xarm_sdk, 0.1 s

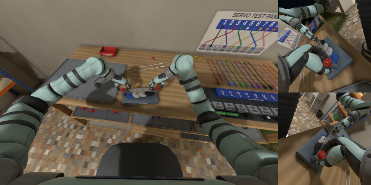R 486 -101 94, 0 0 -100, -6 100 0, 35, tips 13 15 105, 19 63 105, 5 63 105. L 474 104 94, 0 -1 -100, -6 100 -1, 35, tips 13 -15 105, 19 -63 105, 5 -63 105. Base. Head 1 48. Camera 136 1 553, 57 1 -82, 1 -100 0
right.set_servo_cartesian([486.1, -101.4, 94.3, 179.8, 0.2, -176.4])
right.set_gripper_position(368)
right.move_thumb(12.7, 15.4, 104.6)
right.move_index(19.5, 62.6, 104.7)
right.move_middle(5.2, 63.1, 104.6)
left.set_servo_cartesian([474.4, 103.9, 94.4, -179.5, -0.1, -176.7])
left.set_gripper_position(369)
left.move_thumb(12.7, -15.5, 104.6)
left.move_index(19.5, -62.8, 105.0)
left.move_middle(5.2, -63.3, 104.7)
base.move(0.0, 0.0, 0.0)
head.move(0.8, 48.0)

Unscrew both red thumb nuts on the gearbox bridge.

right.set_servo_cartesian([487.5, -102.2, 96.6, 180.2, 0.1, -176.3])
right.set_gripper_position(281)
right.move_thumb(12.7, 20.4, 104.6)
right.move_index(20.3, 59.6, 105.8)
right.move_middle(5.2, 59.1, 105.7)
left.set_servo_cartesian([473.7, 104.3, 96.6, -180.1, -0.2, -176.8])
left.set_gripper_position(277)
left.move_thumb(12.7, -20.5, 104.6)
left.move_index(20.4, -58.9, 106.0)
left.move_middle(5.2, -59.3, 105.7)
